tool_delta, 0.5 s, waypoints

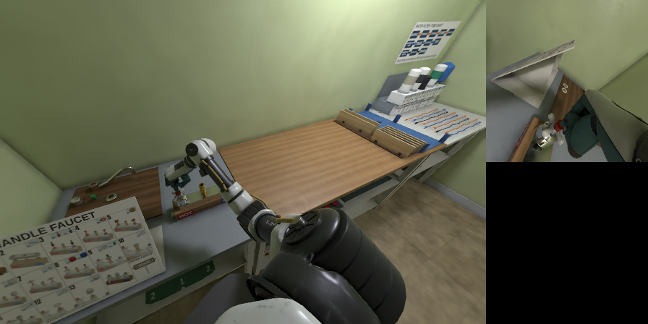R -279 536 427, -22 97 -6, -91 -23 -34, 0, tips 21 43 80, 18 45 123, 6 44 74, -10 40 66, -22 39 60. Base. Head -48 42. Camera 690, 0 67 74, 100 0 0

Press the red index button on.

R498502482503502501500t500501500i498508503m500500500r500500500l501500500 B500500500 E501500
